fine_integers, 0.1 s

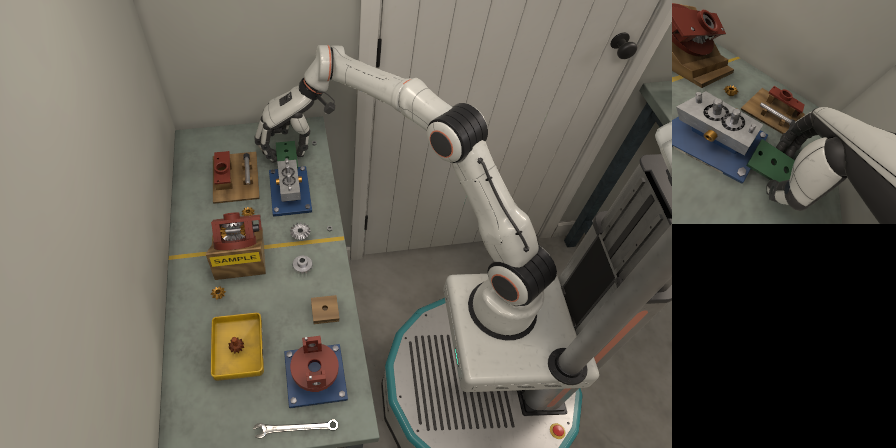R 606 -453 23, -1 11 -99, 100 9 0, 54, tips 21 28 177, 34 102 178, 9 103 178, -14 57 94, -30 56 84. Base. Camera 503 617 1147, -2 -59 -81, -100 4 0
60576,-45255,2296,-20682,-22527,-1176,5370,2149,2752,17687,3370,10219,17833,863,10286,17801,-1426,5666,9357,-3017,5553,8433,0,0,0

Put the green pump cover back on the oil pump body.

60574,-45256,2272,-20680,-22525,-1177,3587,2297,5032,17179,3263,9204,17579,878,9312,17448,-1425,5675,8941,-2915,5553,8035,12,-8,1
